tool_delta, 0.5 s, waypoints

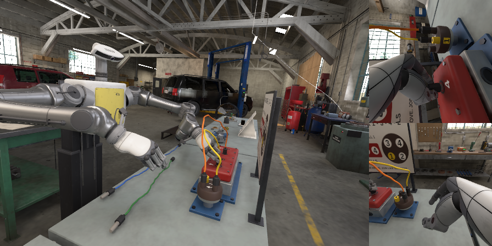R -73 248 562, 38 80 46, 84 -10 -53, 22, tips 14 24 134, 16 78 135, 7 47 80, -11 44 71. L 185 317 811, 75 66 3, -7 4 100, 7, tips 16 -32 135, 17 -64 136, 7 -48 68, -11 -46 60. Base. Camera 461, 1 18 98, 100 -8 0

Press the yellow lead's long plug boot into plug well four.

R500501500500500500499t500500500i500500500m500500500r500500500 L516501514500501500493t504463485i507536482m500500500r500500500 B500500500
